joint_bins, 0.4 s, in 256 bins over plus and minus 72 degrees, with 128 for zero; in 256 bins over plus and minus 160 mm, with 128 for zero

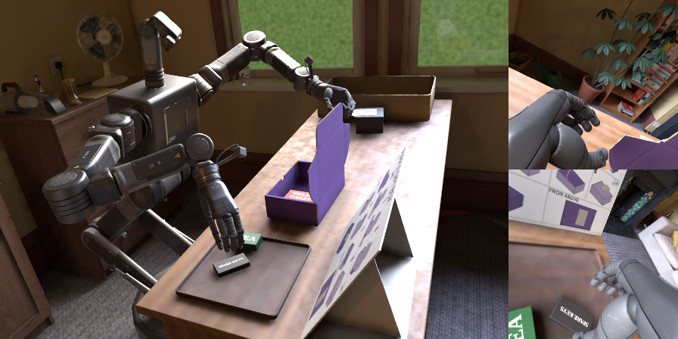R joints 86 70 -74 122 51 -96 88, 474 -358 876, 0 0 -100, 76 -65 0, 69, tips 15 5 125, 21 89 125, 4 89 126, -13 89 121, -27 91 108. L joints 143 62 -147 109 9 -7 173, 598 239 998, 37 -83 -41, -91 -41 2, 32, tips 15 -23 124, 21 -70 126, 4 -70 125, -12 -70 121, -27 -72 109. Torso joints 194. Base. Camera 933 -1063 1446, -42 80 -43, 90 41 -12

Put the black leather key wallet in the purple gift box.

115 125 121 125 114 136 139 183 128 128 128 128 128 128 128 128 128 128 128 128 128 128 128 128 128 128 128 128 128 128 86 128 128 128 128 128 128 128 128 128 128 128 128 128 128 128 128 128 128 128
